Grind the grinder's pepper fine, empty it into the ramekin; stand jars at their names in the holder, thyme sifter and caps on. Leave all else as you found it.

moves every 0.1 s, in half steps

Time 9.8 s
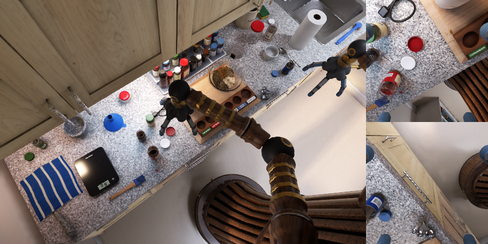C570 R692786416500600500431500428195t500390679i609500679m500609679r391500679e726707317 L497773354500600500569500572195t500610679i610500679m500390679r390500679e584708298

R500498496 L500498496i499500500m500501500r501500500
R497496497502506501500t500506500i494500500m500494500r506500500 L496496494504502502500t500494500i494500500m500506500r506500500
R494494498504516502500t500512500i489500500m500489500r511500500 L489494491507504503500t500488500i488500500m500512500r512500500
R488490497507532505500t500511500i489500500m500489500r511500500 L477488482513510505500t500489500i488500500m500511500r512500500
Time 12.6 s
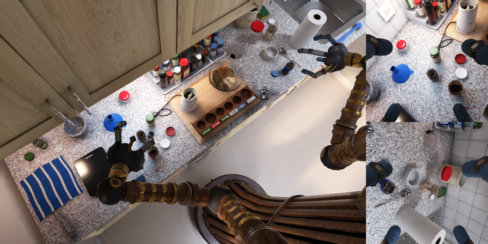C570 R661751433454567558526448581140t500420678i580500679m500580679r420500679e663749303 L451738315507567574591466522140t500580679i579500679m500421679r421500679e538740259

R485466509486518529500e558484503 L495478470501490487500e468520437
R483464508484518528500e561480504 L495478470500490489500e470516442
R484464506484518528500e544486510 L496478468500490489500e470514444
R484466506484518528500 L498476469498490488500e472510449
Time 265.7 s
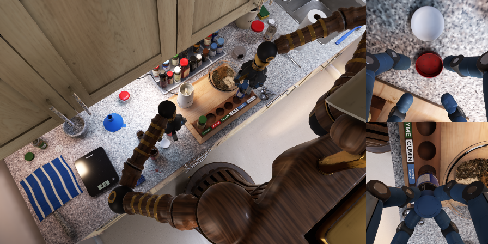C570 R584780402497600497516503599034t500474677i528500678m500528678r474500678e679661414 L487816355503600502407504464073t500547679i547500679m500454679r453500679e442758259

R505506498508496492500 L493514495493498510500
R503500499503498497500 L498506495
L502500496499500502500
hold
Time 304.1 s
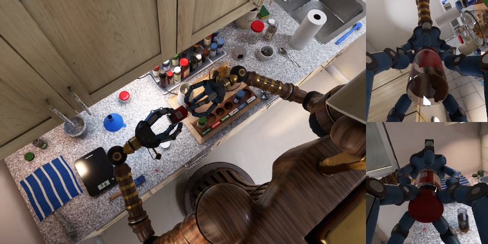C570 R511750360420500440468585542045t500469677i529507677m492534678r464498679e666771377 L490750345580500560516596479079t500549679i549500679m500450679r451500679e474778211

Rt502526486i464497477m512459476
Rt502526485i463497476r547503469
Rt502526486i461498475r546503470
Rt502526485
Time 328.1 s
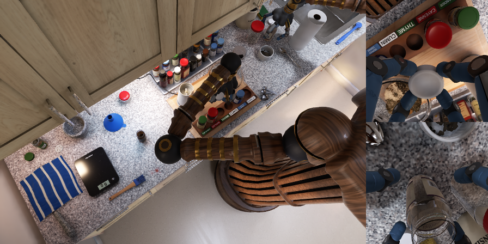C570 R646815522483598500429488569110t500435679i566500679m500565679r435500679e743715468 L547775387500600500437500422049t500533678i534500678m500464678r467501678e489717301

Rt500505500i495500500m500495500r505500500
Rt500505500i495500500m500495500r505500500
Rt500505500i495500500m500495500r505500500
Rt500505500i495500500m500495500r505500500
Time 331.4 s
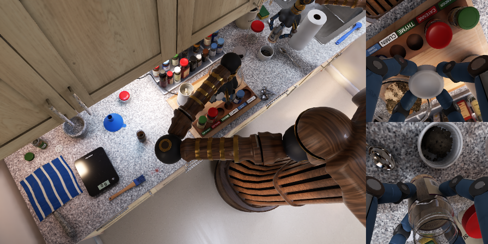C570 R647800505483598501429487570052t500465678i538500678m500537678r466500679e753707464 L547775387500600500437500422049t500533678i534500678m500464678r467500678e489717301

R476468409e504488500
R466478407i478499490
R461488407
R461498407
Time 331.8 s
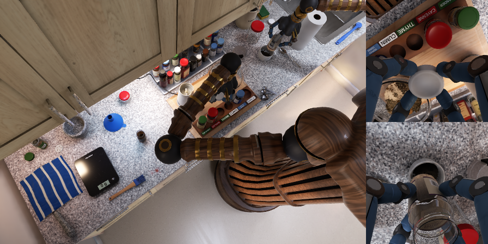C570 R641795486483598501430487570052t500465678i538500678m500537678r466500679e753706464 L547775387500600500437500422049t500533678i534500678m500464678r467500678e489717301

R461508407e470520513
R462518406e466526514
R463524408e462534512
R464528411497500501500e459540511
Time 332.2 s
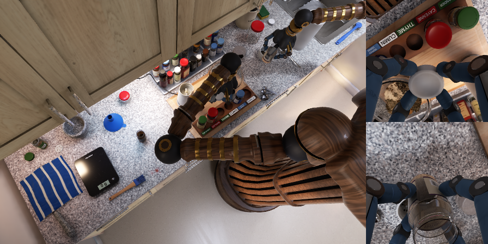C570 R632799466483598500429487570052t500465678i538500678m500537678r466500679e747712466 L547775387500600500437500422049t500533678i534500678m500464678r467500678e489717301

R464532415e454542511
R463536423
R465536435500498500500
R471538451
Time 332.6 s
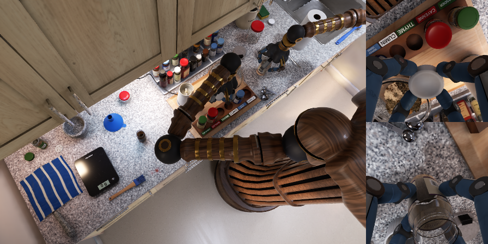C570 R624807450483598500429488570052t500465678i538500678m500537678r466500679e738721468 L547775387500600500437500422049t500533678i534500678m500464678r467500678e489717301

R479536467500498500500
R490530483
R498520495
R503512499i478498490m499478490r523501489
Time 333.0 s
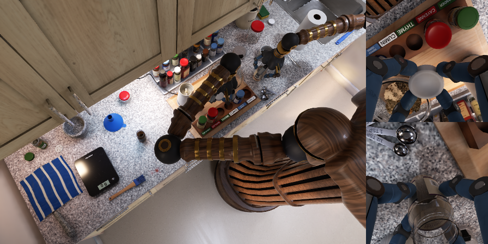C570 R621813446483599500429488569052t500465678i538500678m500537678r466500679e734727468 L547775387500600500437500422049t500533678i534500678m500464678r467500678e489717301

R503506499
hold
Rt500512495i483499493m499483493r518501492
Rt500504498i494500498m500494498r506500498
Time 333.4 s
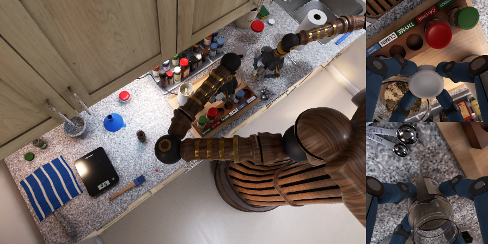C570 R621815446483599499429488569052t500465678i538500678m500537678r465500679e734728467 L547775387500600500437500422049t500533678i534500678m500464678r467500678e489717301

Rt500499500i501500500m500501500r499500500
Rt500499500i501500500m500501500r499500500
Rt500499500i501500500m500502500r499500500
Rt500498500i502500500m500502500r498500500
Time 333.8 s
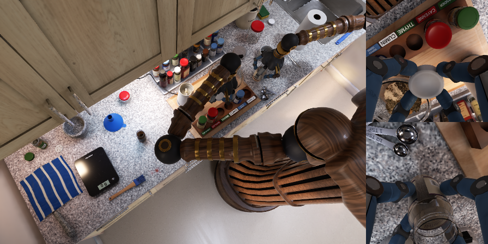C570 R621815446483599499429488569057t500462679i540500679m500539679r463500679e734727467 L547775387500600500437500422049t500533678i534500678m500464678r467500678e489717301

Rt500494500i505500500m500505500r493500500
Rt500489500i511500500m500511500r487500500
R501500498t500488500i512500500m500511500r487500500
Ri508500500
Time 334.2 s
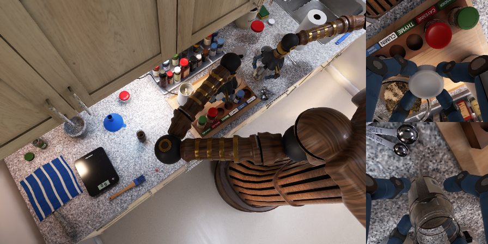C570 R621814446483598499429488569073t500454679i547500679m500546679r454500679e734727467 L547775387500600500437500422049t500533678i534500678m500464678r467500678e489717301

Ri503500500
hold
hold
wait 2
Lt500486494i480500491m499517493r520502491
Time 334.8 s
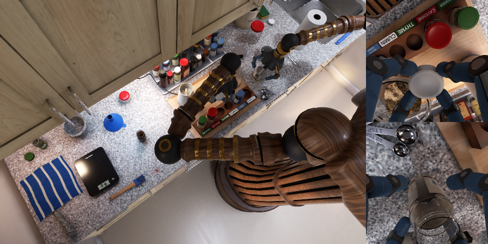C570 R621815446483599499429488569084t500448679i552500679m500552679r448500679e734728467 L547775387500600500437500422049t500533678i534500678m500464678r467500678e489717301

hold
R503500499
hold
hold
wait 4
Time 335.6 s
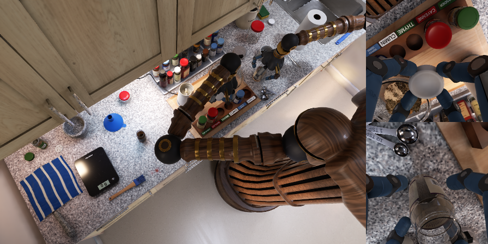C570 R621815446483598499429488569084t500448679i552500679m500552679r448500679e734728467 L547775387500600500437500422049t500533678i534500678m500464678r466501678e489717301

R501490498 L509500504500502500500
R501480498 L518502510503504499500
R501466498e496480509 L530504521503510497500
R503452497e499470513 L541506531503514497500i481501491m501517493r520500491
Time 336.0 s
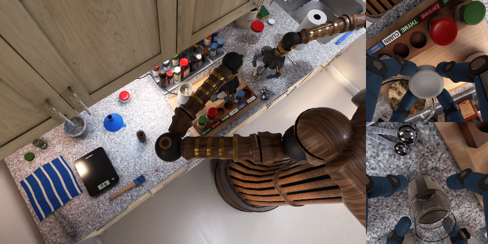C570 R621811446483598499429488569084t500448679i552500679m500552679r448500679e734725468 L551776389501600501434502425049t500533678i534500678m500464678r466501678e490718305

R504440500499500502500e507468509 L551508539506516496500
R509436504496500505500t500502500i498500500m500498500r502500499e523468503 L557510544508518497500
R518436510491498511500i496500500m500496500r505500499 L561508546508518497500
R528438516485496520500t500508498i489500497m500489497r512500497 L562508544509518495500
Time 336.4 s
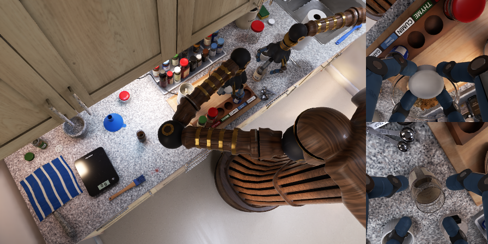C570 R623797447479598496429487569081t500450679i551500679m500550679r450500678e740718468 L562778399504600505425506434049t500533678i534500678m500464678r467500678e492721318

R542442524480496526500t500501500i498500500m500498500r502500500 L562508544509518495500
R548446529478496532500i502500501m500502501r497500501 L562510544508518497500
R549448532474496535500m500505502 L561510546508518497500e519510558
R549448532474496537500 L559510545510518496500e520508554
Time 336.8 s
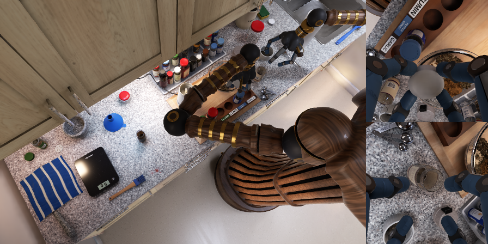C570 R632785452459589480430483569078t500451678i549500679m500548679r452500679e764717453 L576780410508599509417512446049t500533678i534500678m500464678r467500678e496724332

R549448534474496537500 L557510544510518496500
R548448531474496535500r499500500 L557510544510518496500
R548448531474496535500 L557508544510518498500
R548448531474496535500 L557510544510518498500
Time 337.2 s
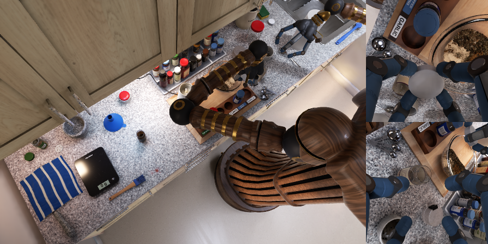C570 R642773459438570464433478571079t500451679i549500679m500549679r451500679e777725435 L589783420512598514410517459049t500533678i534500678m500464678r467500678e502727344

R548450531474496537500 L557510544510518498500
R547450529474496537500e495550465 L558510542510518498500e531504550
R547450529474494537500e488544477 L558510542510518498500e531502550
R546450530474494535500 L558510542512518498500e532506546
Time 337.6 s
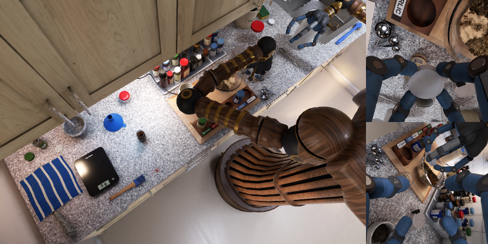C570 R652761466424543451438474574079t500451679i550500679m500549679r450500679e779735426 L602785431515597518406520473049t500533678i534500678m500464678r467500678e509728355

R545450528472494534500 L557510544512518498500e535510545
R545450528472494534500 L557508544512518498500e535506545
R540456524476496531500 L552508537510516498500e533502540
R533464519479496528500 L543506531510512498500
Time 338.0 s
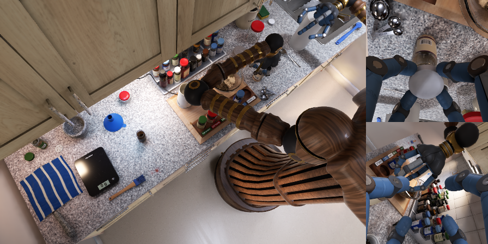C570 R661751472419517444441473576079t500451679i550500679m500549679r450500679e775742424 L614787440518596522404522486049t500533678i534500678m500464678r467500678e516729365

R523472512485496520500 L530504521507508499500
R513482505490496513500 L519502512504506500500
R504492500495498507500 L509500504
R499498497 L503498499
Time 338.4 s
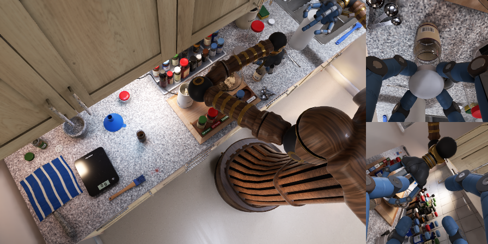C570 R666745475419500441443473578079t500451679i550500679m500549679r450500679e772746424 L620789445520595525403523492049t500533678i534500678m500464678r467500678e520729369

hold
hold
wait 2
L497498497
R498498495
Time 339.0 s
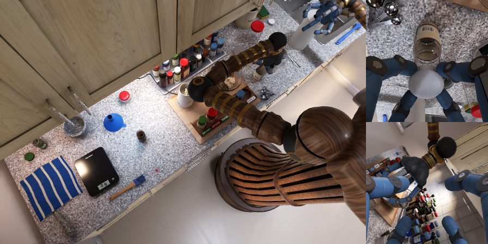C570 R666745475419500441443473578079t500451679i550500679m500549679r450500679e772746424 L620788445520595525403523492049t500533678i534500678m500464678r467500678e520729369

L498498495
hold
hold
hold
L498508495
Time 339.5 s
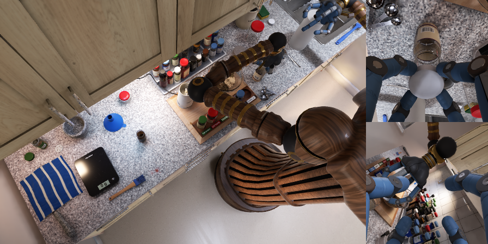C570 R666745475419500441443473578079t500451679i550500679m500549679r450500679e772746424 L620788445520595525403523492049t500533678i534500678m500464678r467500678e519729368

L493518491
L490528487
L490534487
L495530491
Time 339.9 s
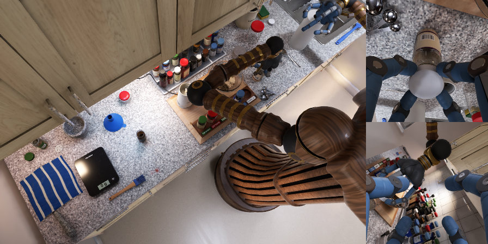C570 R666745475419500441443473578079t500451679i550500679m500549679r450500679e772746424 L618794443521595525403523492049t500533678i534500678m500464678r467500678e519733365

L499522497
L506512502497500503500m499517493
L510506507494500504500
L509502508492500508500
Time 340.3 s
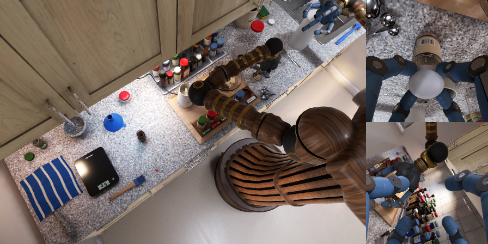C570 R666745475419500441443473578079t500451679i550500679m500549679r450500679e772746424 L619798444519596523403521492049t500533678i534500678m500464678r466500678e521733367

L508500508489500511500
L506500507486500512500e531472550
L506502502484500513500
L504504500484500513500
